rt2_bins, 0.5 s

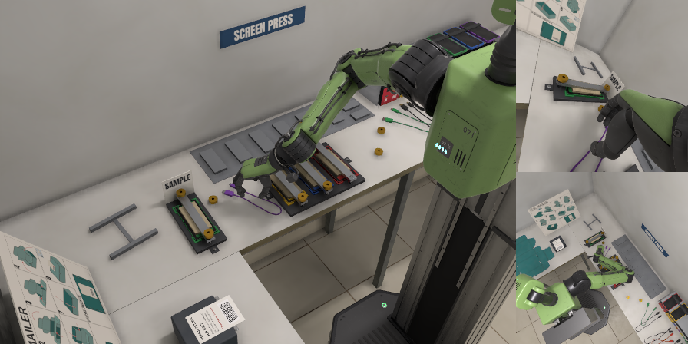R 339 -423 69, 7 -7 -100, 75 -66 10, 37, tips 15 21 124, 24 73 125, 7 73 125, -10 40 65. Base. Camera 836 437 1128, -37 -61 -70, -85 52 -1

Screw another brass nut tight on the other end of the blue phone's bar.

0 139 118 124 128 126 106 155 128 128 128 128 128 128 128 128 128 128 128 128 128 128 128
